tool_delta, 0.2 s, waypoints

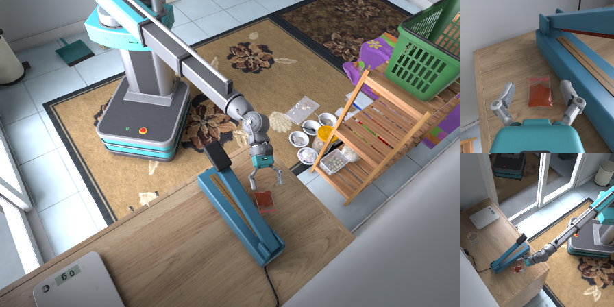R 151 756 396, 19 44 -88, -98 1 -21, 70. Camera 834, 4 83 56, 100 -5 0

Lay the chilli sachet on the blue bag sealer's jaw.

R465500517500502500500
